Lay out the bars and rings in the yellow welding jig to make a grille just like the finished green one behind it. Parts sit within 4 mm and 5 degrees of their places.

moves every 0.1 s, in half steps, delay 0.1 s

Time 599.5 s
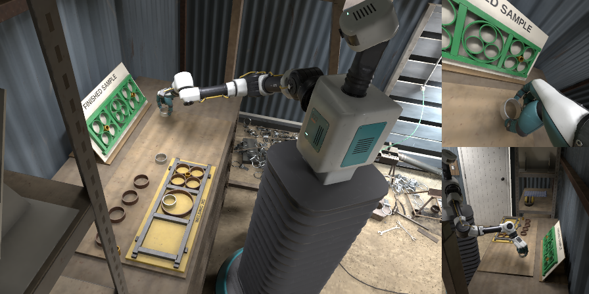C541 R454715551498600502426497567028t515516624i516576626m506544564r490541557l479541552e555665541

R547494401m500501499r500501499l500501499
R547496401
R547498401
R547498401
R545498402
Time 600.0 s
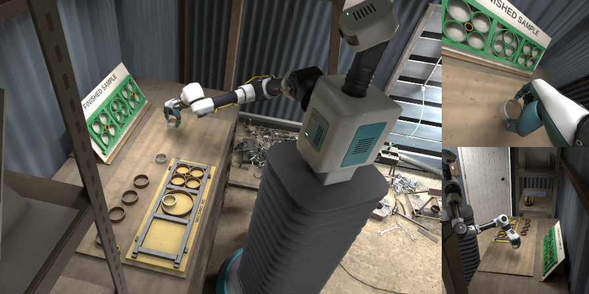C541 R465714527498600502426497567029t515516624i516576626m506545563r490542556l478542551e561672539

R543496402
R540498408499500499500
R536500419
R530506433
R524514447
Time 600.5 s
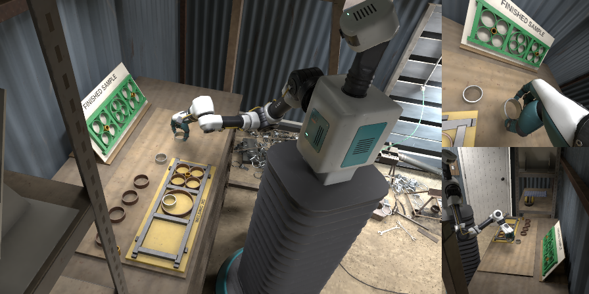C541 R476714505498600501426498567029t515516624i516576626m506545563r490542556l478542551e566695515

R517518462
R511514479
R505508490
hold
hold
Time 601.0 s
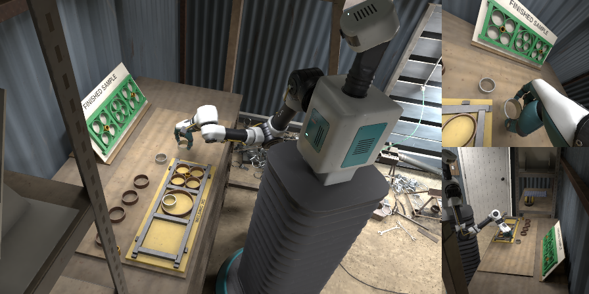C541 R480717497498600501426498567029t515516624i516576626m506545563r490542556l478542551e569702501

hold
B501502500
B502509500
B505522500
B508535500
